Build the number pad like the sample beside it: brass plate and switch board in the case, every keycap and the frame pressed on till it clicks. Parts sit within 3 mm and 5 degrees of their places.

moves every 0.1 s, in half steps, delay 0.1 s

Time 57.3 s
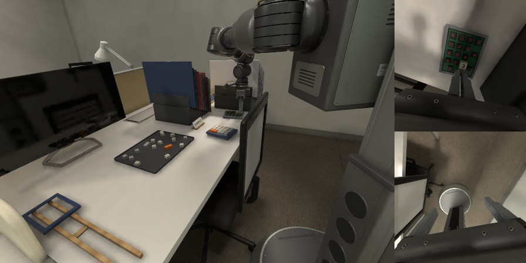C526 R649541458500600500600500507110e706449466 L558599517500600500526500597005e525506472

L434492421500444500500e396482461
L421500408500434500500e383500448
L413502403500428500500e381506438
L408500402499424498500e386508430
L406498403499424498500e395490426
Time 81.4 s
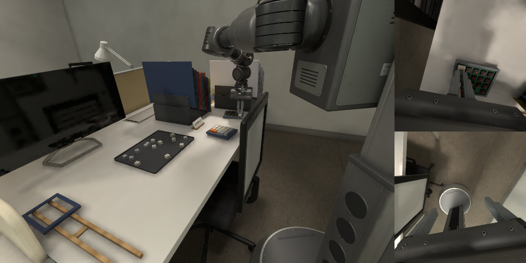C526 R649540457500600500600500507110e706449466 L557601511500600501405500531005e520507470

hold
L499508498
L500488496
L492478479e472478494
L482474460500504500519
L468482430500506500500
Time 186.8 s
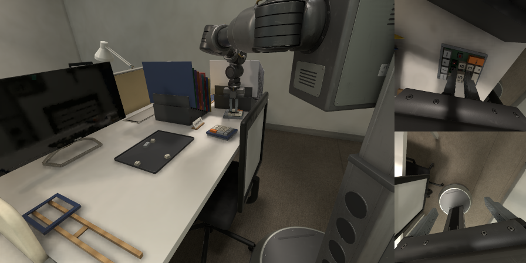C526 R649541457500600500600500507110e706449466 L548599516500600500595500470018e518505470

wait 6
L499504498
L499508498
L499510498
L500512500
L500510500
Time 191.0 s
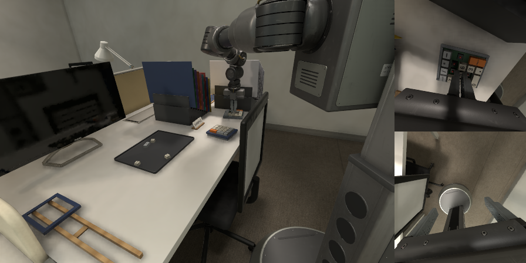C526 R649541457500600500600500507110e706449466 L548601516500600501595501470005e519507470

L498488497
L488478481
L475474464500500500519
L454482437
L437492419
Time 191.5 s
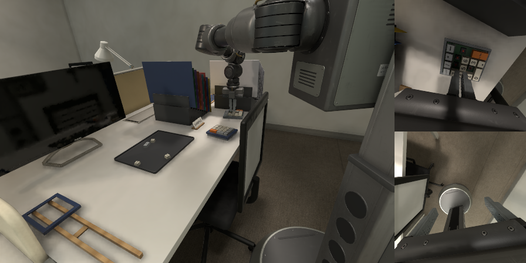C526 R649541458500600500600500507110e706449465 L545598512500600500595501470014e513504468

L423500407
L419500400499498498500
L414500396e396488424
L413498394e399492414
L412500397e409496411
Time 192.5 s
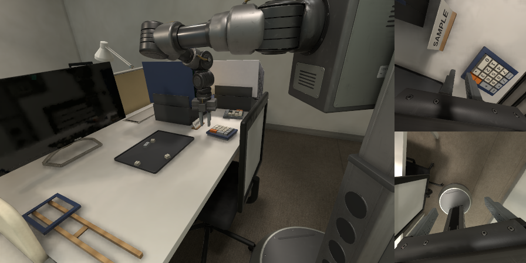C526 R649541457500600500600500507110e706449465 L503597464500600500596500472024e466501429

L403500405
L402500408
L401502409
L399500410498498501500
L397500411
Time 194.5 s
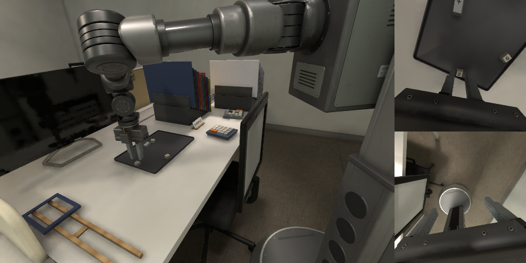C526 R649541457500600500600500507110e706449465 L437601408500600500597500475024e455501359

hold
L499508498500500500497
L498516497
L498524497
L500526500
L500522500
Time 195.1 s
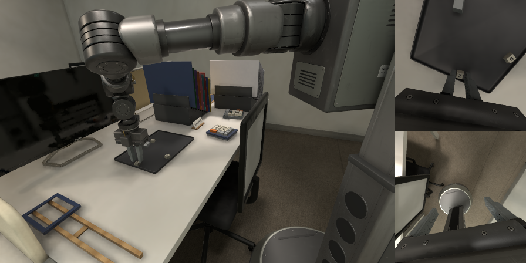C526 R649541457500600500600500507110e706449465 L437605408500600500597500475021e455501360

L500514500
hold
hold
hold
L501500502500500500494
hold
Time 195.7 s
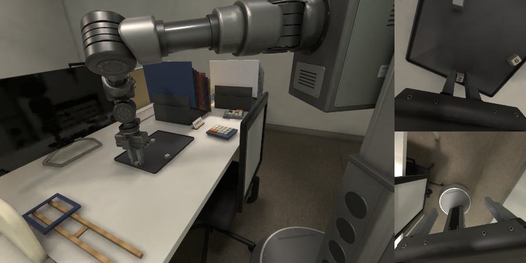C526 R649541457500600500600500507110e706449465 L437607408500600500597500475021e455501362

hold
hold
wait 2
L500482500
L503464501
L521452503501494502500
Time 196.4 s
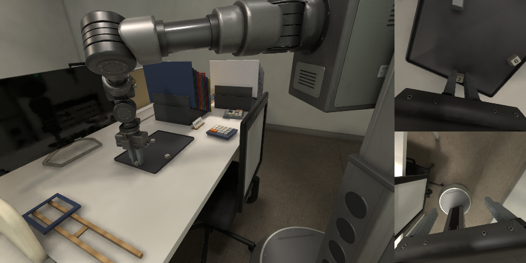C526 R649541457500600500600500507110e706449465 L437606408500600500597500475018e455501362

L544454510500488500500
L578468522500480500500e504504488
L601484533500472500500e497508511
L620496545500466500500e492504533
L629500551499464498500e488502564
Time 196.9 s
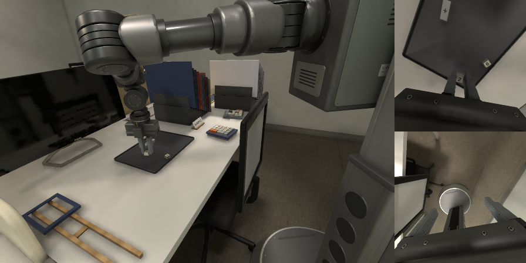C526 R649541457500600500600500507110e706449466 L450597412500600501599501487018e456501358

L631500559499462498500e486500587
L629498563500462500500
L625500568500462500500
L624500574499460498500
L619500581501460497500
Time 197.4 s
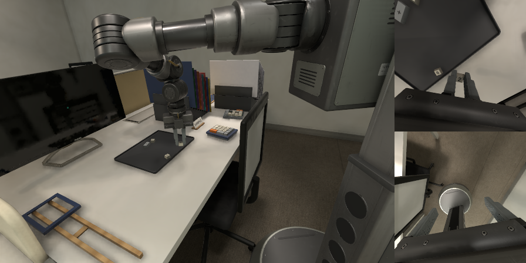C526 R649541457500600500600500507110e706449466 L481597426499600500598501518018e453501380

L618498587501460497500
L610500589500462500500
L609500595500460500500e562502664
L601500602500460500500e572500649
L596498605502462499500e581494633
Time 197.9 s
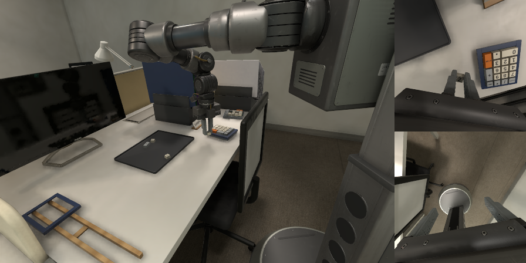C526 R649541457500600500600500507110e706449466 L509597447499600500587501549018e462501421

L592498610502462499500
L586500611500462500500
L582500616500462500500
L576498622502462499500
L570498624502462499500
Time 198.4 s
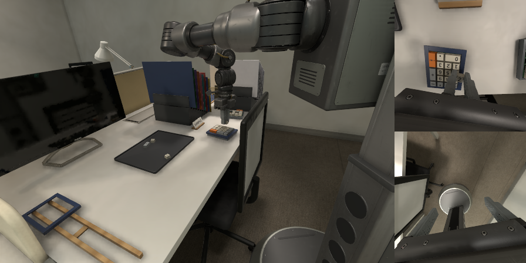C526 R649541457500600500600500507110e706449466 L532597474499600500567501574018e484501450

L564500625502462499500
L557502622500464500500
L549504613500466500500e599504553
L538506594503472501500
L526508576503480501500
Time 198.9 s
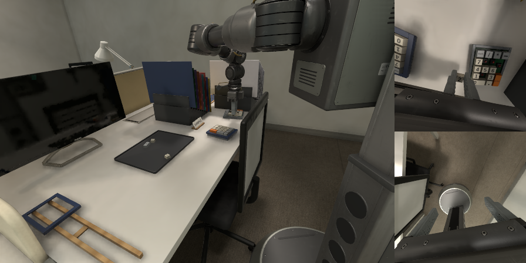C526 R649541457500600500600500507110e706449466 L547598503500600499541501591018e508503466

L515508550503486501500
L506506529
hold
hold
L500500500500500500500
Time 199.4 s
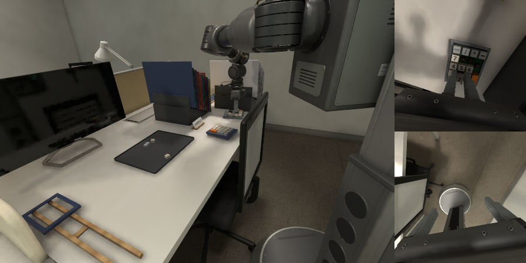C526 R649541457500600500600500507110e706449466 L552599515500600500531500595018e519505470

hold
hold
hold
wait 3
L499504498
L497508499
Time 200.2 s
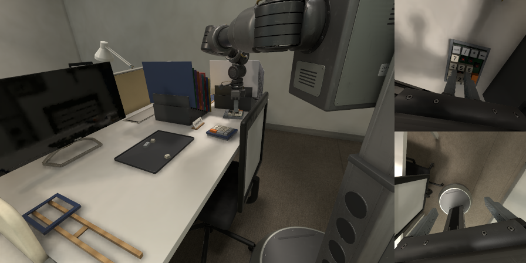C526 R649541457500600500600500507110e706449466 L552599515500600500531500595018e519505470

L497508499
L500504500
hold
hold
L500500500
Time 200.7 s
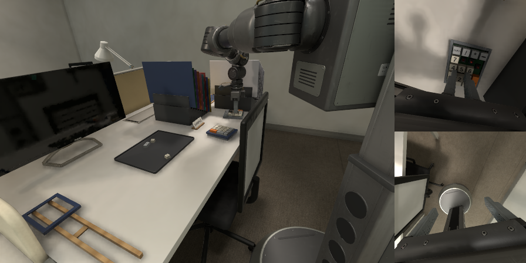C526 R649541457500600500600500507110e706449466 L551601515500600500531500595018e519506470

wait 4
L500500500500500500505
hold
hold
hold
L500498500
L500494500
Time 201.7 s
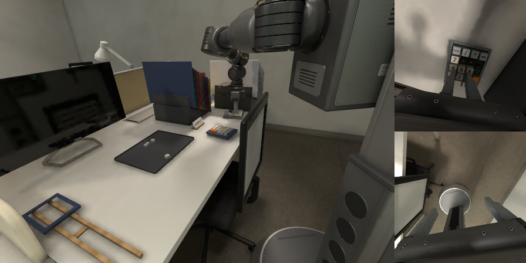C526 R649541457500600500600500507110e706449466 L551601515500600500531500595023e519506470

L502492499
L505494497
L507498496
hold
hold
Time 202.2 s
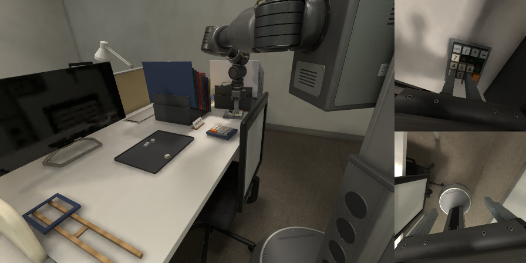C526 R649541457500600500600500507110e706449466 L552600515500600500531500595023e519506470

hold
L500500500500500500485
hold
hold
hold
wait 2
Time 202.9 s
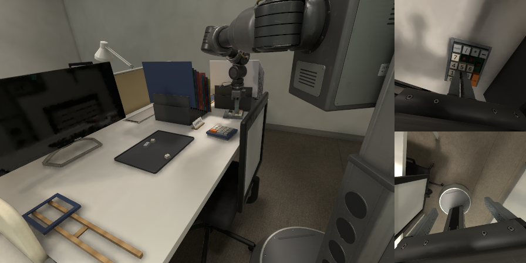C526 R649541457500600500600500507110e706449466 L552600515500600500531500595005e519506470

L500502500
L500512500
L500524500
L500528500
L500530500
L500532500
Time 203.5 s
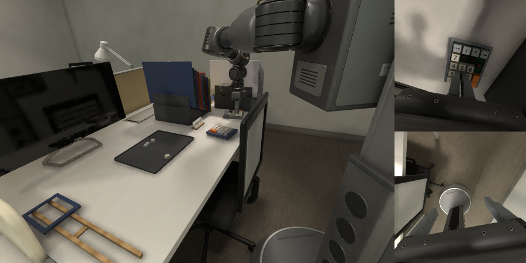C526 R649540457500600500600500507110e706449466 L552601515500600501531499595005e520507470

hold
hold
hold
L499508498
L498488497
L492478479500502500500
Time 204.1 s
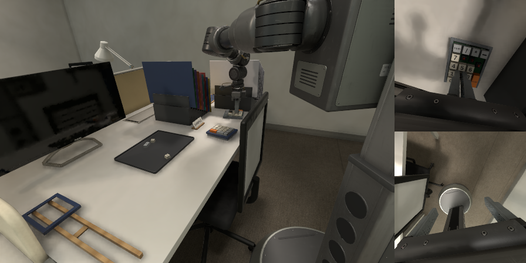C526 R649541457500600500600500507110e706449466 L552601515500600500531500595005e520507470

L482474457500504500519
L471482424500508500500
L457492402500510500500
L443500387500514500500e395492445
L436502379499516498500e395490438
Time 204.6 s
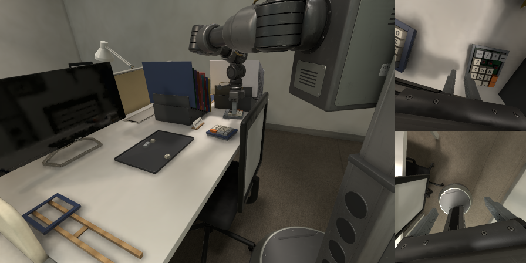C526 R649541457500600500600500507110e706449465 L546597499499600501536500593024e506504465

L431500375499516498500
L427498376499514498500
L422500379498514501500
L415502383498516501500
L412500390498516501500
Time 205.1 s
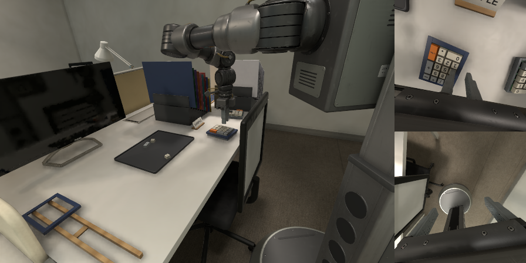C526 R649541457500600500600500507110e706449465 L528597470500600501548499588024e481503447

L409500392498514501500
L405500394500514500500e425492372
L401500399499516498500
L397500404499516498500
L392502407498514501500
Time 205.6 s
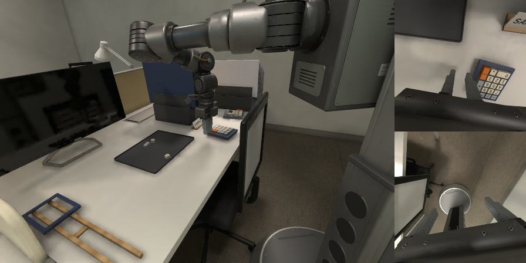C526 R649541457500600500600500507110e706449466 L505597444500600501559499581024e461502418

L390500411498514501500
L386500416500516500500
L391504424500516500500
L397508433501514502500
L413512448499510503500
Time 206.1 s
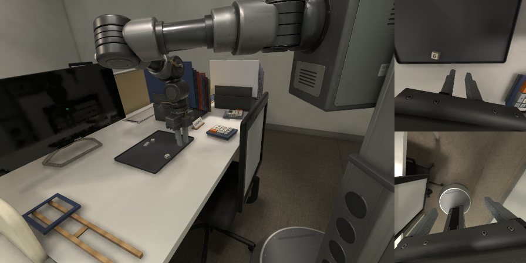C526 R649541457500600500600500507110e706449466 L478598424501600500569499573024e453501379

L431516461499508503500
L455514476500506500500
L474512485500504500500e504504481
L489506493e502506492
hold
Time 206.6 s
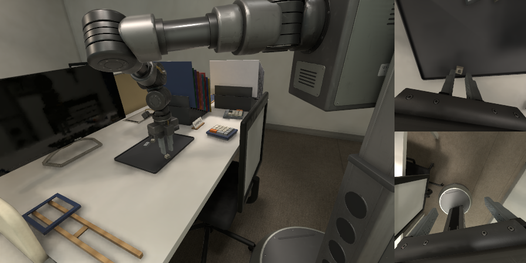C526 R649541457500600500600500507110e706449466 L465601416500600500572500569024e454500365

hold
hold
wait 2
L500508500
L500518500
L500526500
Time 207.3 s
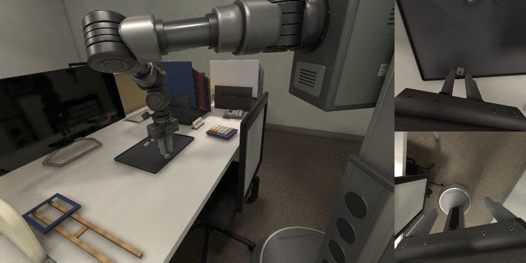C526 R649541457500600500600500507110e706449466 L464602416500600500572500569024e454501365

L501526502
L500522500
L502514499
hold
hold
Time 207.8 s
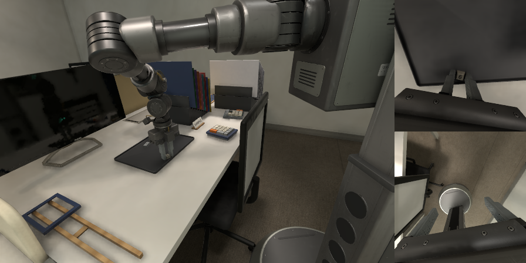C526 R649541457500600500600500507110e706449466 L465607416500600500572500569024e454501368

L500500500
L500500500500500500491
hold
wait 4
L500482500
L502464503500502500500
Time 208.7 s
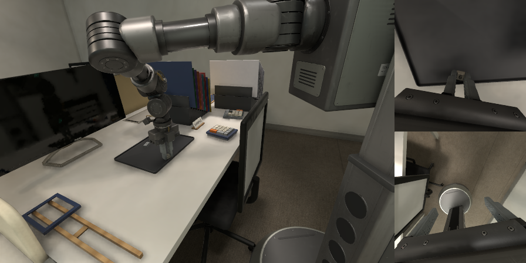C526 R649541457500600500600500507110e706449466 L465607416500600500572500569017e454501369

L516452514500512500500
L534454531500526500500
L557468554500544500500
L575484575500558500500
L589494590498570501500
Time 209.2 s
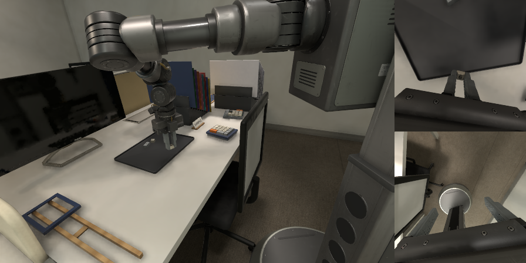C526 R649541457500600500600500507110e706449466 L470598422500600501582500557017e453500371

L594498597498576501500
L594500602500580500500e518498654
L594500604499580498500e533498654
L591498608500580500500e542494651
Re503502498 L591500608500578500500e555502640
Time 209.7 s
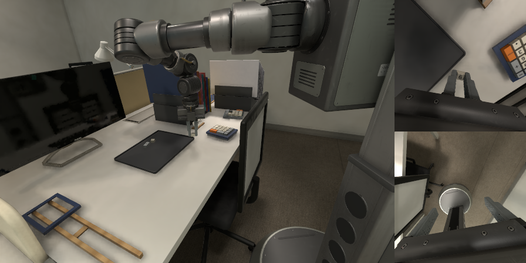C526 R649541457500600500600500507110e706449466 L493597445500600500600500496017e456501406

Re504502500 L588498610500580500500e564500632
L585498610500578500500e573498624
Re498498504 L583500611500580500500e579496616
L581500614502580499500e585496610
L579502616500580500500
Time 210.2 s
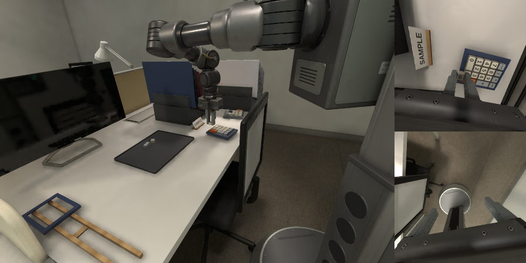C526 R649540457500600500600500507110e706448466 L514597472499600500575500434017e473500438

L577496619502578499500
L574498619500578500500
L570500619500580500500
L564502613502576499500
L560504607502570499500
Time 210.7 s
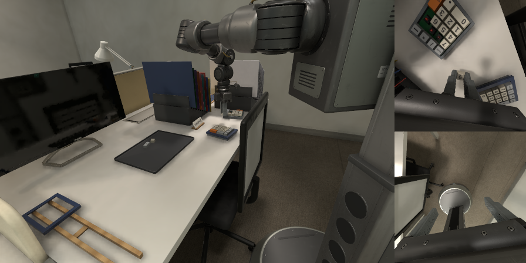C526 R649541457500600500600500507110e706449465 L533597501500600499518499402017e498500461

L545506587503558501500
L536508569503546501500
L521508546500528500500
L513506528500516500500
L503504512
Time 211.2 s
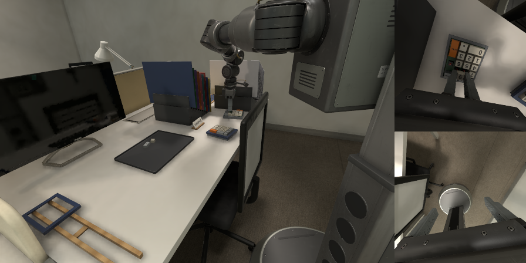C526 R649541457500600500600500507110e706449465 L544599521500600500473500404017e521501471

L499502503503504501500
hold
L499500498500500500500
L500500500
hold
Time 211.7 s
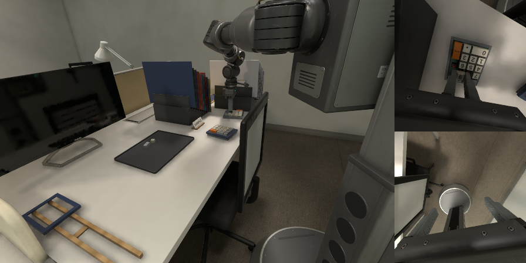C526 R649541457500600500600500507110e706449465 L545599522500600500469500405017e523502472

hold
hold
hold
L502502499
L502506499
L502510499
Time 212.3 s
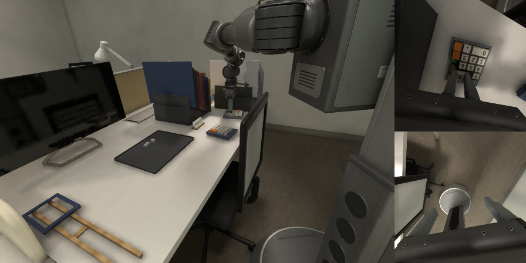C526 R649541457500600500600500507110e706449465 L545600522500600500470500405017e523502472

L501510497
L500508500
L500506500
L500504500
hold
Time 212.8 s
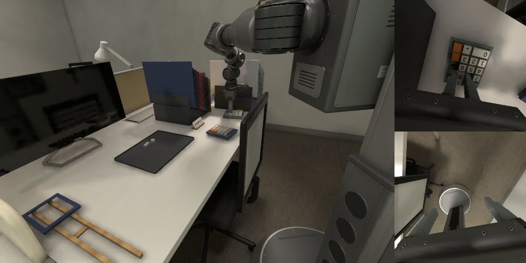C526 R649541457500600500600500507110e706449465 L545602522500600500470500405017e524503472

hold
L500500500
hold
hold
hold
L500500500500500500505
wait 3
